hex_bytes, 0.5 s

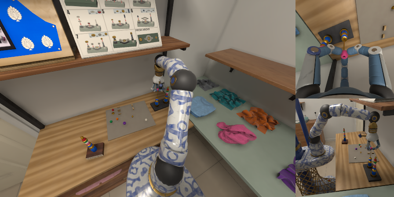R 81 519 633, 0 100 0, -90 0 43, 14, tips 0 -16 132, 13 7 132, -13 7 132. Base. Camera 1501, 0 69 72, 100 0 0

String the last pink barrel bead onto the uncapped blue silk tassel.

7FF7FA876800800800FFF800800800800800800800800800800800800
